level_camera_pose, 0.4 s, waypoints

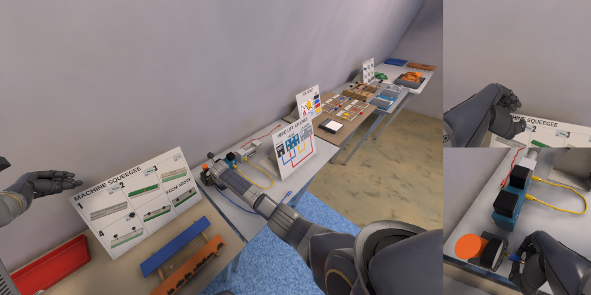R -48 725 498, -56 83 3, 72 47 51, 3, tips 19 34 106, 18 57 108, 7 46 62, -10 44 55, -23 42 50. L -433 380 280, 35 68 64, 88 0 -48, 26, tips 15 -26 125, 21 -67 125, 4 -67 125, -12 -68 122, -28 -70 109. Base. Camera 750, 0 67 74, 100 0 0
R488681375444583503572547551003t500500500i500500500m500500500r500500500l500500500 L392595320535568564588500452026t500500500i500500500m500500500r500500500l500500500 B500500500

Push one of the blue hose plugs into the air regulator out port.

R487681376444583503572547551000t500511495i502489494
